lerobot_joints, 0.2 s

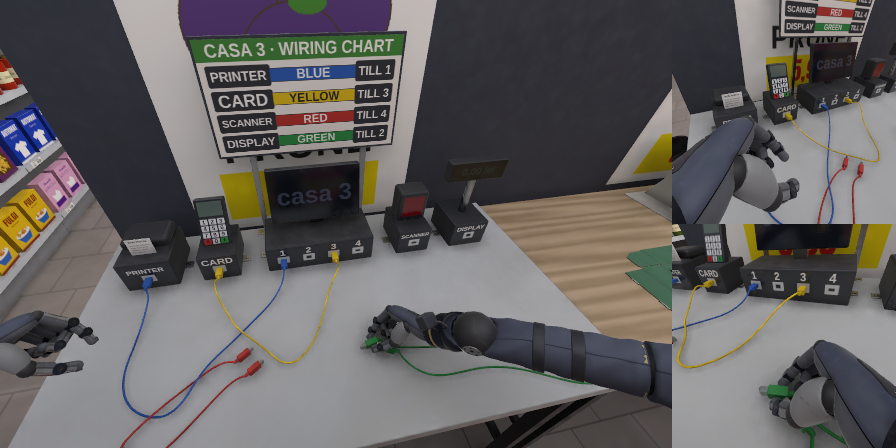R joints 27 66 -65 113 -136 18 -111, 441 -172 14, -6 65 -76, 100 5 -3, 5, tips 15 33 125, 15 62 126, 6 43 74, -10 40 66, -22 39 59. L joints -18 63 20 111 105 -55 2, 442 331 178, -3 -65 -76, -98 17 -11, 13, tips 14 -27 124, 15 -67 125, 7 -44 74, -10 -40 66, -21 -39 59. Torso joints 730. Base. Head -12 40. Camera 133 -18 631, 75 -16 -64, -21 -98 0
{"right_j1.pos": 26.7, "right_j2.pos": 65.6, "right_j3.pos": -64.8, "right_j4.pos": 113.0, "right_j5.pos": -136.2, "right_j6.pos": 17.9, "right_j7.pos": -111.5, "right_grip.pos": 5, "right_thumb_x.pos": 15.4, "right_thumb_y.pos": 32.9, "right_thumb_z.pos": 124.8, "right_index_x.pos": 15.4, "right_index_y.pos": 62.2, "right_index_z.pos": 125.6, "right_middle_x.pos": 6.3, "right_middle_y.pos": 43.2, "right_middle_z.pos": 74.2, "right_ring_x.pos": -10.2, "right_ring_y.pos": 40.5, "right_ring_z.pos": 66.0, "right_little_x.pos": -21.6, "right_little_y.pos": 38.9, "right_little_z.pos": 59.3, "left_j1.pos": -18.5, "left_j2.pos": 63.1, "left_j3.pos": 20.1, "left_j4.pos": 110.9, "left_j5.pos": 105.0, "left_j6.pos": -54.8, "left_j7.pos": 1.8, "left_grip.pos": 14, "left_thumb_x.pos": 14.5, "left_thumb_y.pos": -27.1, "left_thumb_z.pos": 124.0, "left_index_x.pos": 14.9, "left_index_y.pos": -66.8, "left_index_z.pos": 125.5, "left_middle_x.pos": 6.5, "left_middle_y.pos": -43.5, "left_middle_z.pos": 73.9, "left_ring_x.pos": -10.3, "left_ring_y.pos": -40.1, "left_ring_z.pos": 66.4, "left_little_x.pos": -21.2, "left_little_y.pos": -39.1, "left_little_z.pos": 59.3, "t1.pos": 729.6, "forward.pos": 0.0, "left.pos": 0.0, "turn_left.pos": 0.0, "pan.pos": -12.2, "tilt.pos": 39.7}

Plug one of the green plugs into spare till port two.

{"right_j1.pos": 26.8, "right_j2.pos": 65.6, "right_j3.pos": -64.8, "right_j4.pos": 113.0, "right_j5.pos": -136.1, "right_j6.pos": 17.9, "right_j7.pos": -111.5, "right_grip.pos": 0, "right_thumb_x.pos": 15.4, "right_thumb_y.pos": 38.9, "right_thumb_z.pos": 124.8, "right_index_x.pos": 16.4, "right_index_y.pos": 56.2, "right_index_z.pos": 125.6, "right_middle_x.pos": 6.2, "right_middle_y.pos": 43.2, "right_middle_z.pos": 74.4, "right_ring_x.pos": -10.2, "right_ring_y.pos": 40.5, "right_ring_z.pos": 66.1, "right_little_x.pos": -21.0, "right_little_y.pos": 39.1, "right_little_z.pos": 59.1, "left_j1.pos": -18.5, "left_j2.pos": 63.1, "left_j3.pos": 20.1, "left_j4.pos": 110.9, "left_j5.pos": 105.0, "left_j6.pos": -54.8, "left_j7.pos": 1.8, "left_grip.pos": 14, "left_thumb_x.pos": 14.3, "left_thumb_y.pos": -26.8, "left_thumb_z.pos": 124.1, "left_index_x.pos": 14.8, "left_index_y.pos": -67.0, "left_index_z.pos": 125.5, "left_middle_x.pos": 5.7, "left_middle_y.pos": -43.6, "left_middle_z.pos": 74.1, "left_ring_x.pos": -10.4, "left_ring_y.pos": -40.0, "left_ring_z.pos": 66.3, "left_little_x.pos": -21.6, "left_little_y.pos": -38.8, "left_little_z.pos": 59.4, "t1.pos": 729.6, "forward.pos": 0.0, "left.pos": 0.0, "turn_left.pos": 0.0, "pan.pos": -12.2, "tilt.pos": 39.7}
